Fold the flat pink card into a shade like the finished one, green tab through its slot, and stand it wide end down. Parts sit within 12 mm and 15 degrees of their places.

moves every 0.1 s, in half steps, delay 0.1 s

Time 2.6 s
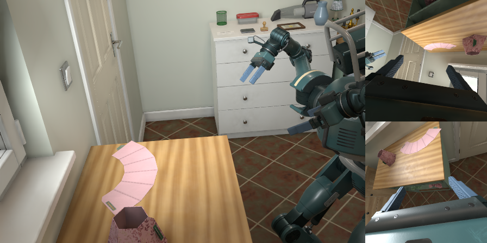C530 R548656586436567464481532593110e619661656 L567637468438559552435499424110e627665402

hold
B500498501
B499494505
B498489511
B498483516
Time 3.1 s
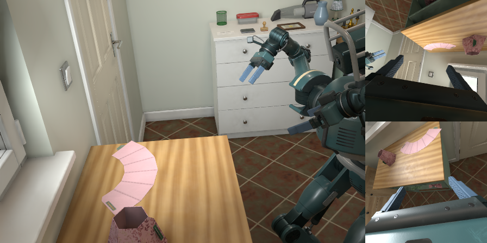C530 R547656586436567463480532593110e618661657 L568637469438559552436499424110e627665403

B498477520
B497473524
B497470527
B497467530
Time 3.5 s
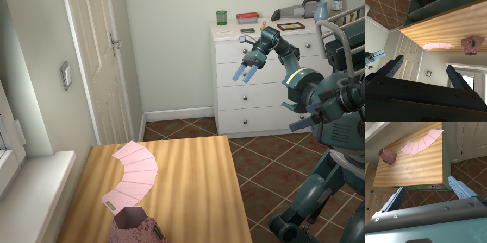C530 R540656590439567459474532591110e608661665 L569637474434559548441499419110e632665411

B496465531
B496465532
B496466531
B497467530
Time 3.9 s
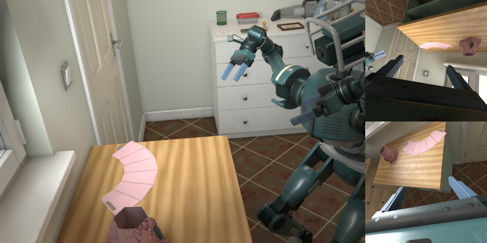C530 R529656595443567453465532588110e586661678 L570637483430559540450499413110e641665429

B497469528
B497472525
B497477521
B498481517
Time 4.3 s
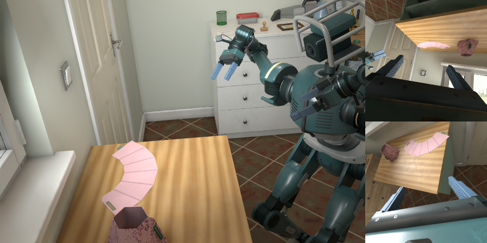C530 R520656598447567448458532585110e571661685 L570637490427559534457499410110e645665441

B499486513
B499492508
hold
hold
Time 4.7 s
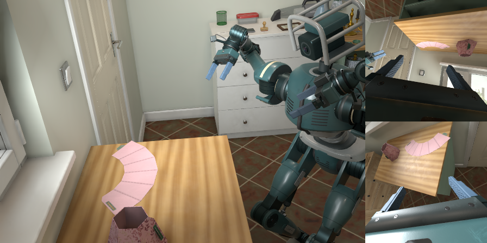C530 R518656599449567447455532584110e566661687 L570637492426559532459499409110e646665445

hold
hold
hold
hold
Le473514501
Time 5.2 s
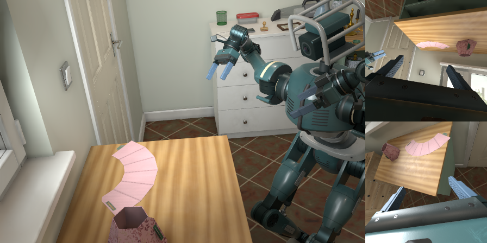C530 R518656599449567447456532584110e566661687 L570637492426559533459499409110e646665445

Le446528503
Le437530509
L499500502e437526512
Le435526515
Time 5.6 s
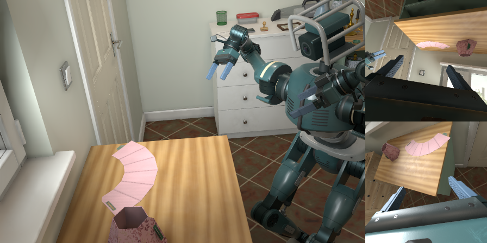C530 R518656599449567447456532584110e566662687 L570637492426558533459499409110e637670446

Le451520513
hold
hold
L500502500
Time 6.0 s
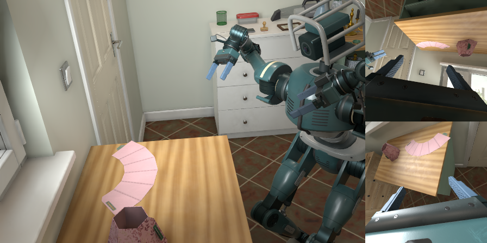C530 R518656599449567447456532584110e566661687 L570637492426558533459499409110e627674448

R491504499498498499500 L500508500503500499500
R482508498494496498497 L497516501506498499491e517512496
R469516497488492497500 L497528501511496498500e536520492
R456522495484488495500 L496540502518494498485e548530493
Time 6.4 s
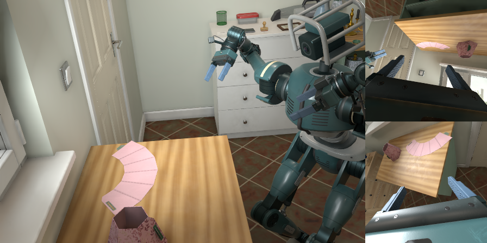C530 R515658598451566443454535581107e566663687 L570639492426558534460502408102e629675448

R439528491481486492500 L492552502524492496500e542550498
R427534488478484493494 L492560502529490495489e537564505
R423538486478484493500 L492564502531490496500
R421540482480486494497 L492562502529490495488
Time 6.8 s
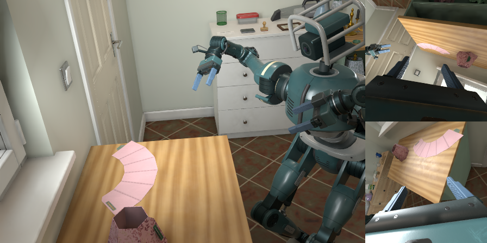C530 R501664596462559429447550569101e564668687 L568651492425553540467522408081e638686448

R419540478482488495500 L491560503529490495500
R418540476485490497496 L489558502530490498489
R419540471488494500500 L489558502530490498500
R420540465491496499497 L491554503530490498489
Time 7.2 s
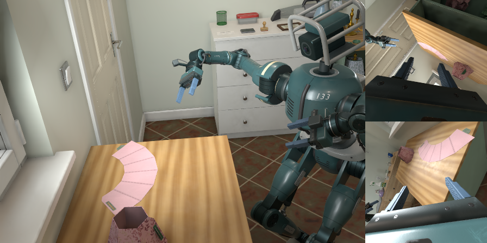C530 R481674590471549418443561556094e550669684 L566666493422543546475546415061e649704453

R420540462494498501500 L491552503530490498500e529560536
R420540458498502503497 L491550503530490498489e527558539
R421538453501506503500 L491548503529490500500e528554542
R423538450504508505496 L490546505527490499493e529552543
